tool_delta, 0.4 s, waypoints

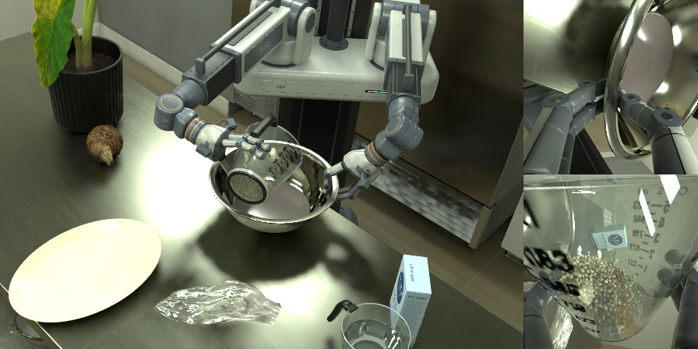R 54 942 1184, 84 23 -50, 14 -97 -20, 110, tips 0 -62 147, 12 68 148, -12 62 148. L 243 1061 1262, -57 82 8, -81 -57 12, 0, tips 0 8 145, 12 -6 146, -12 -6 146. Camera 1144, 5 63 78, 100 -7 0

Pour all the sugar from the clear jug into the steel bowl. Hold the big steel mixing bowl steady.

R528522490494493467485t500530500i500477503m500477501 L500500500500500500500t500475485i500518490m500517491
